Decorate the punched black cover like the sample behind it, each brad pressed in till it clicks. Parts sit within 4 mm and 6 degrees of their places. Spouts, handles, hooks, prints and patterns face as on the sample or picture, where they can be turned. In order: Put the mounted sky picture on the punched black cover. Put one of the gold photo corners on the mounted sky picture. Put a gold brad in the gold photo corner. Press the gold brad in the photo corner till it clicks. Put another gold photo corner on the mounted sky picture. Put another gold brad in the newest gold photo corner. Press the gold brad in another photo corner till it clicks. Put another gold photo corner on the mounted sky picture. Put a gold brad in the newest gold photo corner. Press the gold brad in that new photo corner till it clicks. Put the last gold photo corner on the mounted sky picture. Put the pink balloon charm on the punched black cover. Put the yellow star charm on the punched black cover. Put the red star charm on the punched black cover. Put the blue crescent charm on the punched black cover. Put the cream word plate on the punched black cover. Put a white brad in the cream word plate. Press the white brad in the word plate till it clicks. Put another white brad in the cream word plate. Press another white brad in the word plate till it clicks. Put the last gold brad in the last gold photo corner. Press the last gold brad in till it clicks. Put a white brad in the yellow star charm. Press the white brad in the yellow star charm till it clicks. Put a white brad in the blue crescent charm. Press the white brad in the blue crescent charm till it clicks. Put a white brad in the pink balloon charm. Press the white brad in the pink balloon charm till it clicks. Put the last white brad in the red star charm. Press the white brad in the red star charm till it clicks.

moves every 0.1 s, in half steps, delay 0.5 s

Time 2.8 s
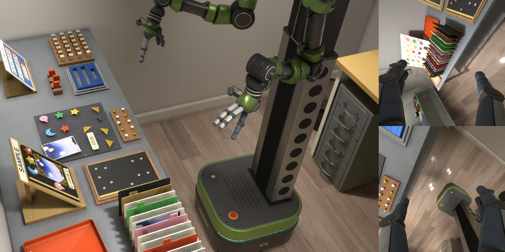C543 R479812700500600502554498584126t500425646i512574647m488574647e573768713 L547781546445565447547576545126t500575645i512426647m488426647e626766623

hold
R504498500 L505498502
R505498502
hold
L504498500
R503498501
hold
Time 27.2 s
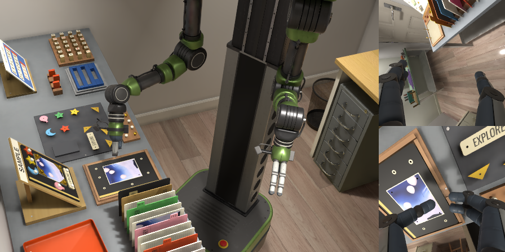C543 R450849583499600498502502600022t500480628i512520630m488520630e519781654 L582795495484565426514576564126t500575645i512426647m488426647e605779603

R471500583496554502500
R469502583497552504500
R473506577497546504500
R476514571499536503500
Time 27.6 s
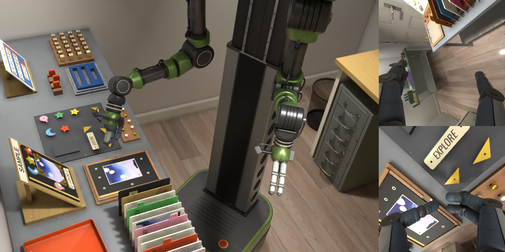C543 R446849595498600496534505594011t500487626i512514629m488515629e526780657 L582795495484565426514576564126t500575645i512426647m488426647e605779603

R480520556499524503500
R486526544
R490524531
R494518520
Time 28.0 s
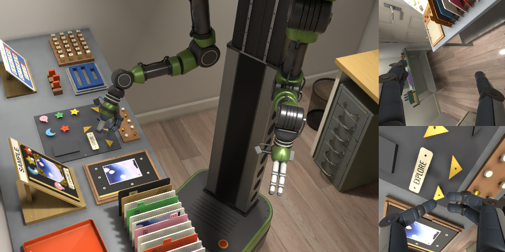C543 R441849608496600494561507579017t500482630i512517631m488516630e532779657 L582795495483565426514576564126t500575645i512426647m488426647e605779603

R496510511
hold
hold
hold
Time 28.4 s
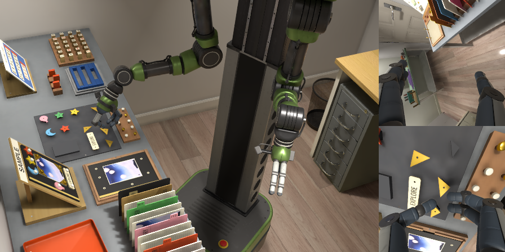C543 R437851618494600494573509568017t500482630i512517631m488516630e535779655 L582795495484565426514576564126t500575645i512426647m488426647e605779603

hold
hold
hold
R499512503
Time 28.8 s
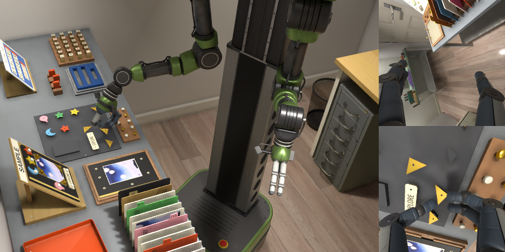C543 R436854621494600494573509567017t500482630i512517631m488516630e534779654 L582795495484565426514576564126t500575645i512426647m488426647e605779603

R497526504
R497534504
R499532503
hold
R501510502
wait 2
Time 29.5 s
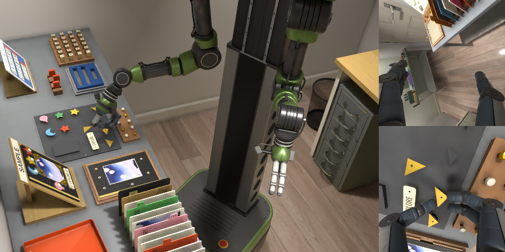C543 R436856621494600494573509567017t500482630i512517631m488516630e534779654 L582795495484565426514576564126t500575645i512426647m488426647e605779603

hold
hold
Rt500505500i500495500m500495500
hold
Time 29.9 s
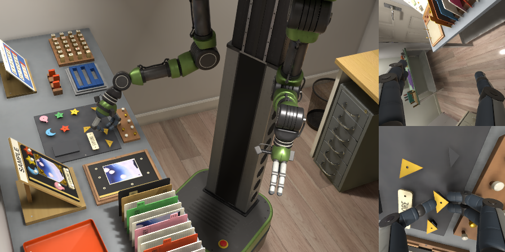C543 R435860621494600494573509567017t500482630i512517631m488516630e532779653 L582795495484565426514576564126t500575645i512426647m488426647e605779603

Rt500505500i500495500m500495500
Rt500502499i500498499m500499500
Rt500504498i500497499m500498499
hold
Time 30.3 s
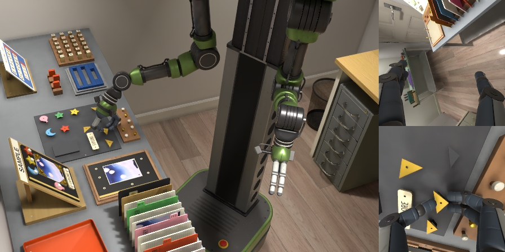C543 R435860621494600494573509567017t500482630i512517631m488516630e532779653 L582795495484565426514576564126t500575645i512426647m488426647e605779603

Ri500498499m500497499
Rt500502499i500498499
Rt500502499
hold
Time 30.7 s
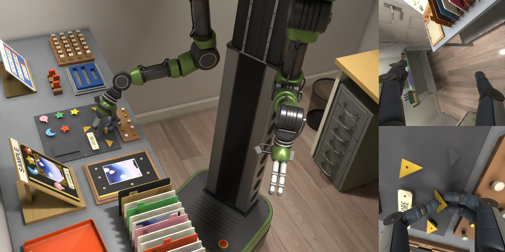C543 R435860621494600494573509567007t500487629i512512631m488512631e532779653 L582795495484565426514576564126t500575645i512426647m488426647e605779603

Ri500499500
hold
Rt500501500
R503494501i500500501m500500501
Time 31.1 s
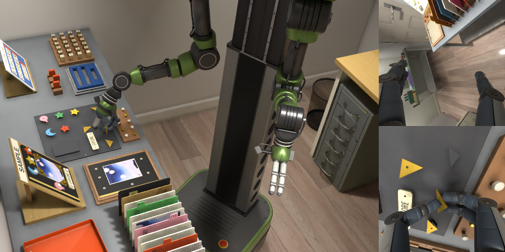C543 R435860621494600494573509567003t500489628i512510630m488510630e532779653 L582795495484565426514576564126t500575645i512426647m488426647e605779603

R503488501
R503484501
R501482502
R501486502t500498501i500501500m500501500
hold
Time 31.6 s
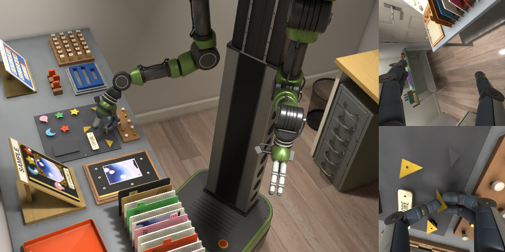C543 R435860621494600494573509567003t500489628i512509630m488510630e532779653 L582795495484565426514576564126t500575645i512426647m488426647e605779603

hold
hold
hold
hold
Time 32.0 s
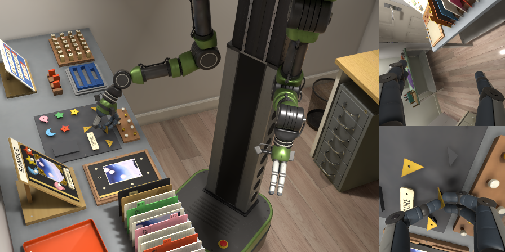C543 R436857621494600494573509567002t500490628i512510631m488510631e533779654 L582795495484565426514576564126t500575645i512426647m488426647e605779603

hold
R500488500t500494500i500506500m500506500
R502478499
R502478499
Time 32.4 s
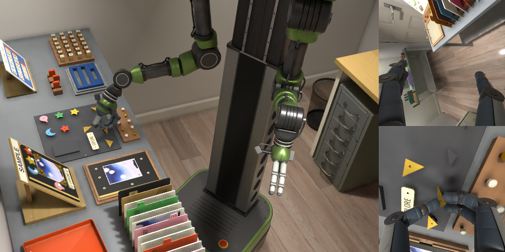C543 R436857621494600494573509567005t500488629i512510631m488511631e533779654 L582795495484565426514576564126t500575645i512426647m488426647e605779603

hold
hold
hold
hold
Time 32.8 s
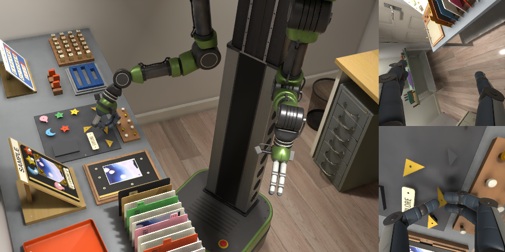C543 R436856621494600494573509567010t500485629i512513631m488513631e533779654 L582795495484565426514576564126t500575645i512426647m488426647e605779603

hold
hold
R512500503502478499500
R524502504503454496500
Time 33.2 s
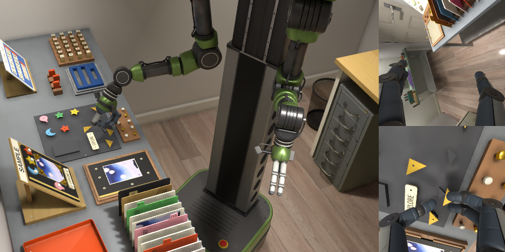C543 R436854621494600494573509567017t500482629i512516631m488516631e534779654 L582795495484565426514576564126t500575645i512426647m488426647e605779603

R533502504505430496500
R534502506505416496500
R531504505505408497500
R527510505507406497500
R519518502508406498500
R509526500508406498500
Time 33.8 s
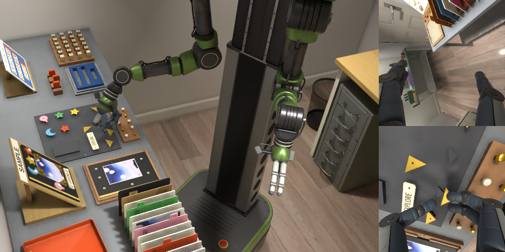C543 R437854621495600495567508574017t500482629i512516631m488517631e534779653 L582795495484565426514576564126t500575645i512426647m488426647e605779603

R504532500506406499500
R500534500506408499500
R500536500504420500500
R500534500504438500500
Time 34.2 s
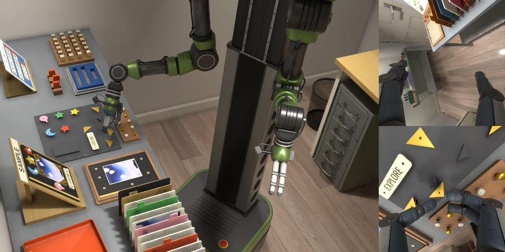C543 R443855622499600497525503597017t500482629i512516631m488517631e531780652 L582795495484565426514576564126t500575645i512426647m488426647e605779603

R503534501503462501500
R504538503i500502502
R500538504t500497504
R495536504i500502504
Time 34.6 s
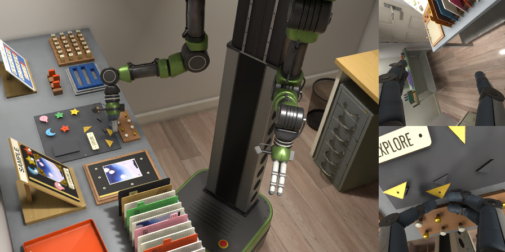C543 R444860622499600501473499596017t500482629i512516631m488516631e522781651 L582795495484565426514576564126t500575645i512426647m488426647e605779603

R491534504t500498503i500501503m500498499
R486534504t500502501i500498502m500495498
R484534503t500506499i500495501m500492497
R481532502t500508498i500494501m500491496
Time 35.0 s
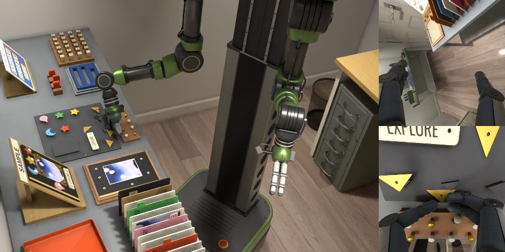C543 R443862622497600502447497585014t500485626i512516627m488516631e516781650 L583795495483565426513576564126t500575645i512426647m488426647e605779603

R482530500i500497502m500494498
R482526500502500499500t500502502i500500504m500499500
R482516500t500499504i500503506m500503502
R483504501t500498505
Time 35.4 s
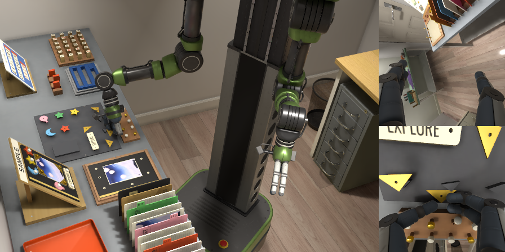C543 R443863622498600502447497585013t500485624i512515626m488515629e515781650 L583795495483565426513576564126t500575645i512426647m488426647e605779603

R482490500m500503502
R482480500t500498505i500504506
R484468499t500498504m500504502
R488460499t500495504i500506505m500507503
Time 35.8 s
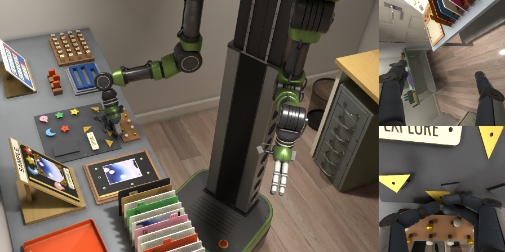C543 R443863622498600502446497584004t500488622i512511622m488508626e514782650 L584795495483565426513576563126t500575645i512426647m488426647e605779603

R489460492i500507504
R496466486i500504502
R495474480i500501500
R494482478
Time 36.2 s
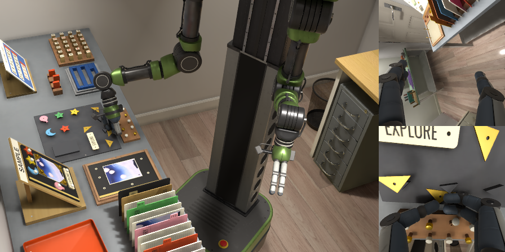C543 R442862622499600502446497584006t500487626i512511626m488510628e514782650 L582795495483565426514576563126t500575645i512426647m488426647e605780603

R496490482
hold
hold
hold
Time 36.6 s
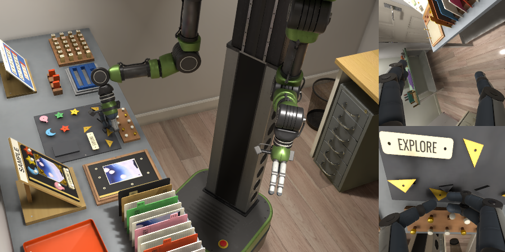C543 R440856621498600503446497584017t500482630i512517631m488516631e514782650 L582795495484565426514576564126t500575645i512426647m488426647e605779602

hold
hold
hold
R496506491516500510500
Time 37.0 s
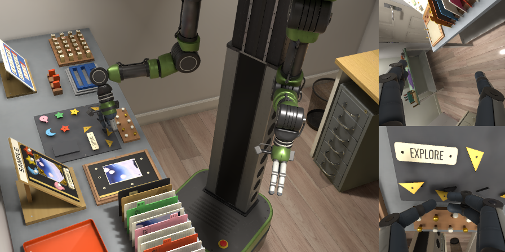C543 R439854618498600503446497584017t500482630i512517631m488516631e513782649 L582795495484565426514576564126t500575645i512426647m488426647e605779603

R491512482532500520500
R492520479535500523500
R496526486530500521500
R499528494519500513500
R501526502
R500518509
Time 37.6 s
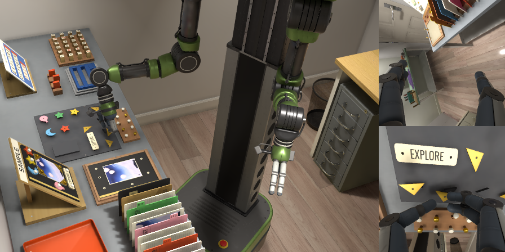C543 R439855617496600507447492584017t500482630i512517631m488516631e513782649 L582795495484565426514576564126t500575645i512426647m488426647e605779603

R499508516
R500502522
R499500525
R499500525
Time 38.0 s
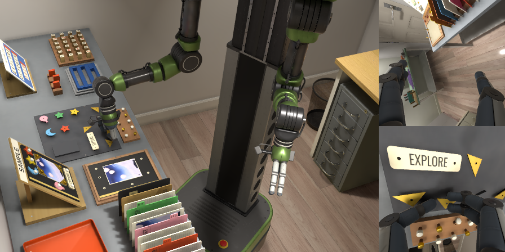C543 R438859615486596523448473581017t500482630i512517631m488516631e514782650 L582795495484565426514576564126t500575645i512426647m488426647e605779603

R499500525
R499500525
R498500523
R500500518
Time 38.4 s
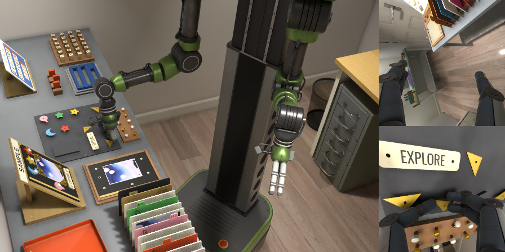C543 R437860617486596524449472581017t500482630i512517631m488516631e514782650 L582795495484565426514576564126t500575645i512426647m488426647e605779603

R501498511
R500490504
R501480502
R503470505
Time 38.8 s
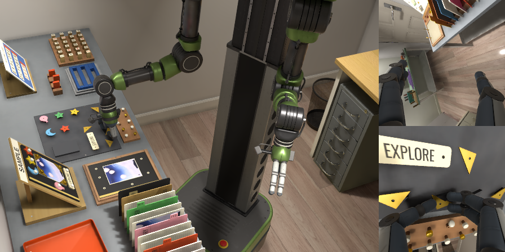C543 R437860621486596523449472581017t500482630i512517631m488516631e515782650 L582795495484565426514576564126t500575645i512426647m488426647e605779603

R504468509
R508472516
R509480518
R510488515
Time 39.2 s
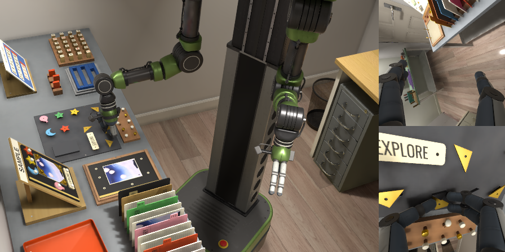C543 R437860623486596524449472581017t500482630i512517631m488516631e515782650 L582795495484565426514576564126t500575645i512426647m488426647e605779603

hold
hold
R501500502
hold
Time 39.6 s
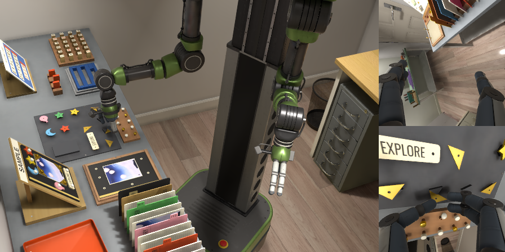C543 R437855624485596524449472581017t500482630i512517631m488516631e517782651 L582795495484565426514576564126t500575645i512426647m488426647e605779603

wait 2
R501480502
R504462505
R522444523
R542440546
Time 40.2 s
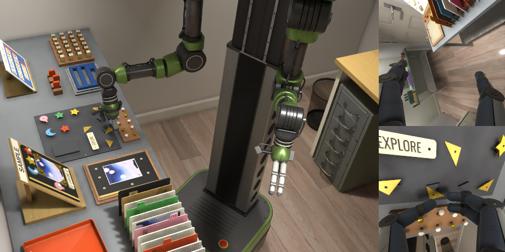C543 R438854626486596524449472581017t500482630i512517631m488516631e519781651 L582795495484565426514576564126t500575645i512426647m488426647e605779603

R562454570
R571472579
R565488571500500500500
R549494552
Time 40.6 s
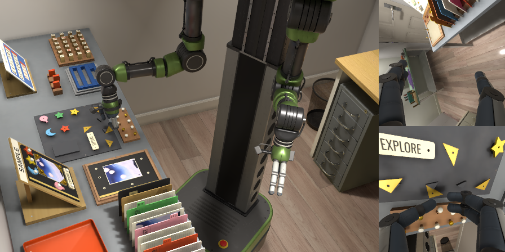C543 R438851626485596524449472581017t500482630i512517631m488516631e519781651 L582795495484565426514576564126t500575645i512426647m488426647e605779603

R528498531
hold
hold
hold
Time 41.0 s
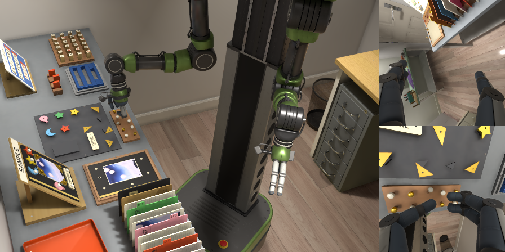C543 R447844636485596523449473581017t500482630i512517631m488516631e529780652 L582795495484565426514576564126t500575645i512426647m488426647e605779603

R501500502
hold
hold
R492504488494502496500t500501500i500499500
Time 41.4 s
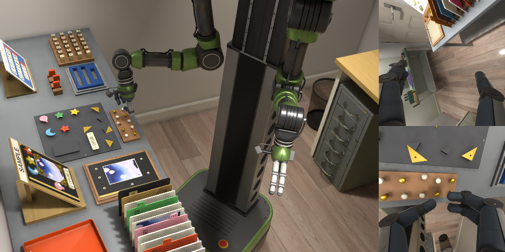C543 R452843642485596523449473581017t500482630i512517631m488516631e537779652 L582795495484565426514576564126t500575645i512426647m488426647e605779603

R482512475487504491500
R463522455472506482500
R449530440460510477500
R444536434455510475500
R445538435458510478500
R457536447471506485500
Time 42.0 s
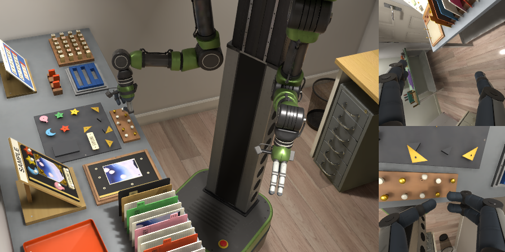C543 R452844641486597522449474582017t500482630i512517631m488516631e536779652 L582795495483565426514576564126t500575645i512426647m488426647e605779603

R470530461483504493500
R485518478
R495508489
hold
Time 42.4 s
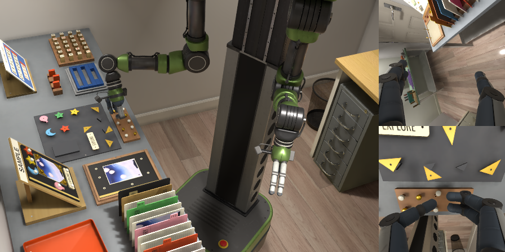C543 R444849631499600503451497587016t500483630i512516631m488516631e524781650 L582795495483565426514576564126t500575645i512426647m488426647e605779603

R500500500
hold
hold
hold
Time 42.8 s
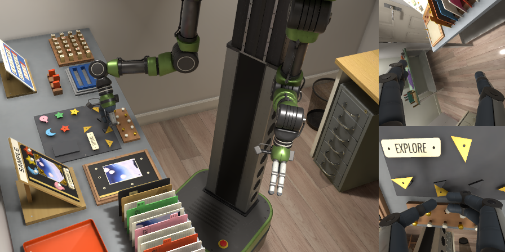C543 R439854624504600493453508588016t500483630i512516631m488516631e513782649 L582795495484565426514576564126t500575645i512426647m488426647e605779603

R503510501
R503522501
R502534499
R502538499
R502534499
R502526499
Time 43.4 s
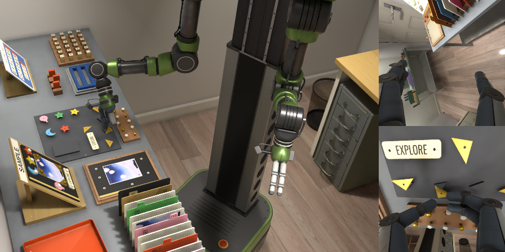C543 R439854624504600492453509588016t500483630i512516631m488516631e513782649 L582795495484565426514576564126t500575645i512426647m488426647e605779603

R502516499
hold
hold
hold
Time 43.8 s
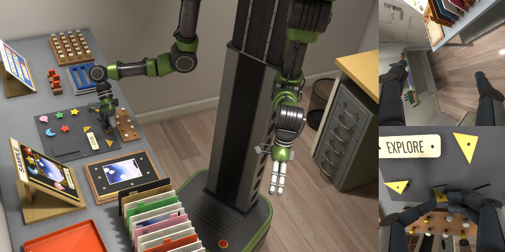C543 R439859624504600492453509588016t500483630i512516631m488516631e512782649 L582795495484565426514576564126t500575645i512426647m488426647e605779603

hold
Rt500505500i500495500m500497502
hold
Rt500505500i500495500m500497502
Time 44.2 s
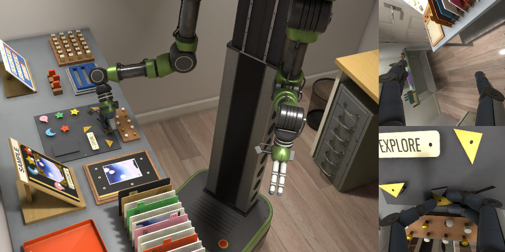C543 R439861624504600493453508588016t500483630i512516631m488515629e511782649 L582795495483565426514576564126t500575645i512426647m488426647e605779603

Rt500500499m500497501
Rt500502498i500499499m500501501
Rt500504497i500498498m500501500
Rt500504498
Ri500498500
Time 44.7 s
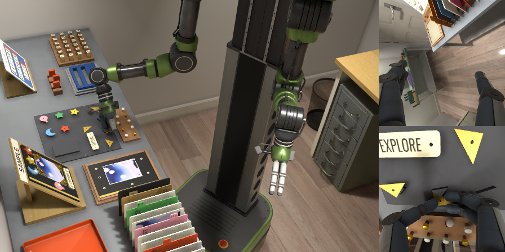C543 R439861624504600493453508588010t500485630i512512630m488513629e511782649 L582795495484565426514576564126t500575645i512426647m488426647e605779603

hold
Rm500501502
hold
hold
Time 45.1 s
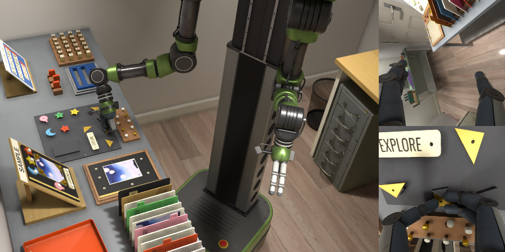C543 R439862624504600493453508588007t500487629i512511630m488510628e511782649 L582795495484565426514576564126t500575645i512426647m488426647e605779603

R501496502
R501490502
R501484502
R501482502t500501500m500501501
Rt500501501
R501492502t500500502i500500501m500499501
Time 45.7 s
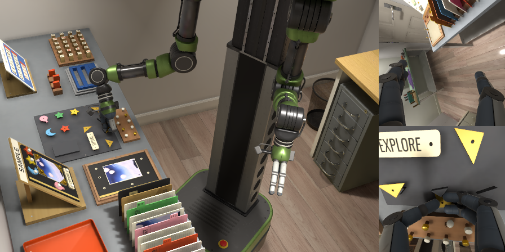C543 R439862624504600493453508588005t500488628i512511630m488510628e511782649 L582795495484565426514576564126t500575645i512426647m488426647e605779603

Rt500500501i500499500m500500501
Ri500500501m500499501
hold
hold
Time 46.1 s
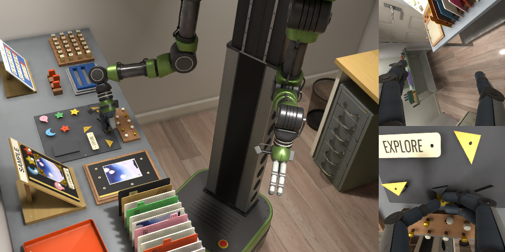C543 R439860624504600492453509588004t500489628i512509630m488511629e511782649 L582795495484565426514576564126t500575645i512426647m488426647e605779603

Rm500499500
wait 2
R501488502t500494501i500507500m500506500
R501476502
R504470503
R504470503
R504480503
hold
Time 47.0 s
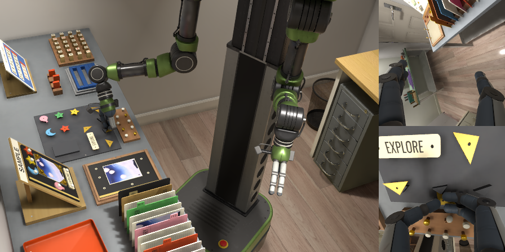C543 R439859624504600492453509588003t500489629i512509631m488510631e511782649 L582795495484565426514576564126t500575645i512426647m488426647e605779603

hold
hold
R500498500
hold
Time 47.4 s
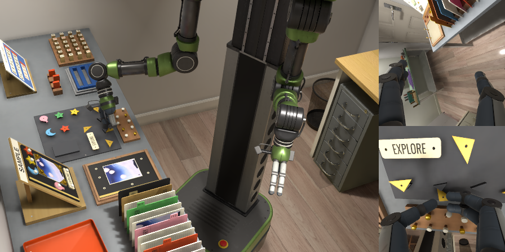C543 R439855624504600492453508588015t500484630i512516631m488516631e513782649 L582795495484565426514576564126t500575645i512426647m488426647e605779603

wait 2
R504510503500504500500
R504522505500508500500
R507534506500512500500
R507536506500512500500
R504534505500510500500
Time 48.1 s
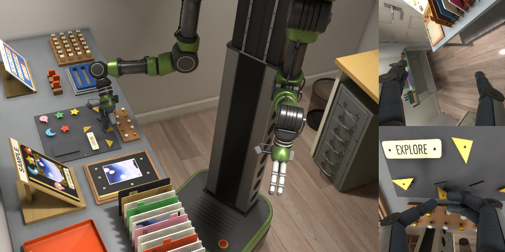C543 R439854624504600492453509588015t500483630i512516631m488516631e513782649 L582795495484565426514576564126t500575645i512426647m488426647e605779603

R504526503
R501516502
hold
hold
